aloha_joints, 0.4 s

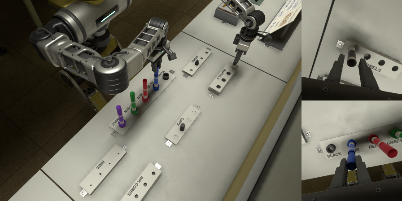R joints 100 4 -98 109 -83 79 -76, 294 58 158, 0 0 -100, -1 -100 0, 18. L joints 94 49 -110 66 -80 76 -154, 535 381 102, 0 0 -100, 19 -98 0, 31. Torso joints 363. Base. Camera 667 -479 906, -33 43 -84, 80 60 0
[1.644, 0.856, -1.914, 1.145, -1.404, 1.332, -2.686, 0.29, 1.749, 0.065, -1.718, 1.905, -1.442, 1.385, -1.319, 0.17, 0.363, 0.000, 0.000, 0.000]

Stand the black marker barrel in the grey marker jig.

[1.617, 0.848, -1.913, 1.131, -1.408, 1.307, -2.691, 0.14, 1.715, 0.058, -1.756, 1.901, -1.487, 1.356, -1.314, 0.11, 0.363, 0.000, 0.000, 0.000]
